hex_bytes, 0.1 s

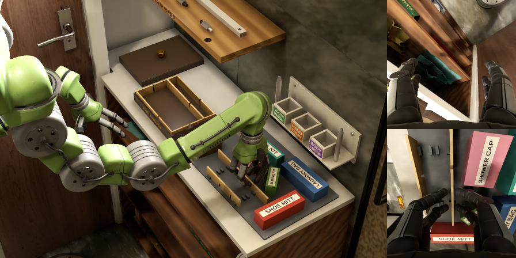R 135 1304 1220, 0 100 0, 83 0 56, 12, tips 18 -14 147, 18 14 147, -18 14 147, -18 -14 146. L -306 1382 1498, 32 93 19, -93 27 24, 126, tips 18 74 147, 18 -74 147, -18 -74 147, -18 74 147. Base. Camera 2152, -1 68 74, 100 1 0

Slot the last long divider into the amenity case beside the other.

8087FB828800800800E8B800800800800800800800800800800800800800800800800800800000800800800800800800800800800800800800800800800
